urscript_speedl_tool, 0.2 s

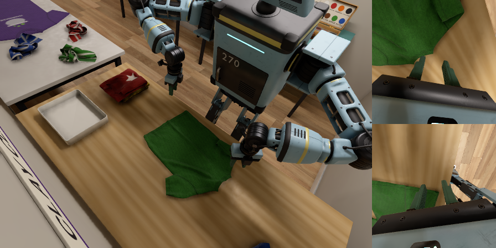R 1 724 803, 1 100 1, 39 -1 92, 36. L 291 733 389, 0 100 1, 100 0 -3, 41. Base. Camera 844, 8 78 62, 100 -10 0

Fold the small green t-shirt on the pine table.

speedl(in_tool([0.000, 0.000, 0.000, 0.00, 0.00, 0.00]), a=5) # right
rq_move(171) # right
speedl(in_tool([0.049, -0.007, -0.043, 0.01, 0.01, -0.66]), a=5) # left
rq_move(160) # left
set_base([0.000, 0.000, 0.00])
